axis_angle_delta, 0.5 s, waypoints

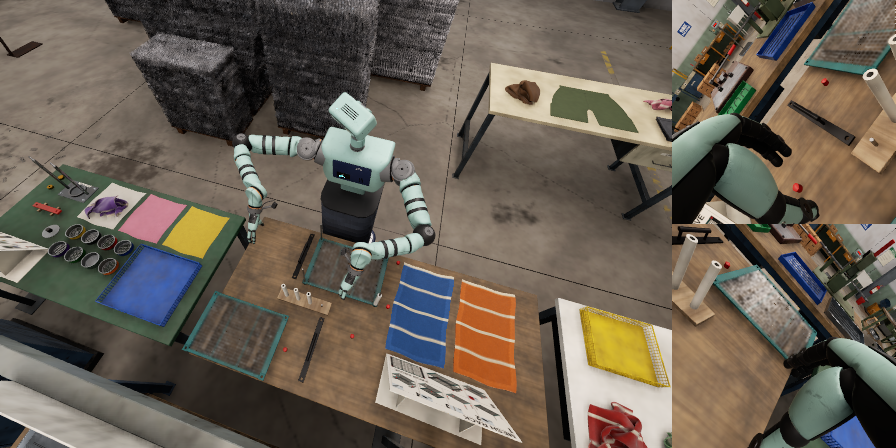R 477 -333 1016, 0 0 -100, 100 0 0, 81, tips 13 -10 103, 18 89 104, 3 90 105. L 599 135 1007, 1 2 -100, -99 16 -1, 46, tips 12 -10 105, 18 -69 105, 3 -69 105. Base. Camera 976 190 2125, -51 -15 -85, -31 95 2

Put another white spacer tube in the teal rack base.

right position: 0.0 0.0 0.0
left position: 4.4 -14.4 -1.3; rotation: -0.73 0.68 0.03 0.8; gripper: 4.7; thumb: 0.0 0.0 0.0; index: 0.0 0.0 0.0; middle: 0.0 0.0 0.0
base: 0.0 0.0 0.0
